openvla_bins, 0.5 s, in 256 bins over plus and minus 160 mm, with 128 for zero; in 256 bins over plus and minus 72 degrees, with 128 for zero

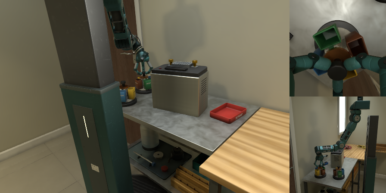R -6 -152 1363, 9 93 36, -87 -10 48, 25, tips 0 -21 135, 17 10 136, -19 11 136. Base. Camera 470, -9 -93 -36

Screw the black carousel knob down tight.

127 129 128 128 129 128 49 128 122 131 136 133 133 119 134 134 128 128 128
